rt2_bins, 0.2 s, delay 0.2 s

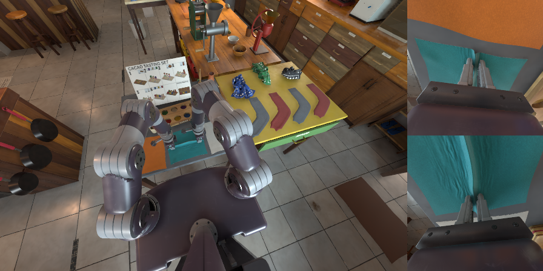R 427 -117 13, 1 -1 -100, 100 0 1, 14. L 430 68 13, 1 0 -100, 100 0 1, 15. Base. Camera 4 -20 845, 47 -14 -87, -30 -96 0

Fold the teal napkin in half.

0 128 128 128 128 128 128 229 128 128 128 128 128 128 231 128 128 128
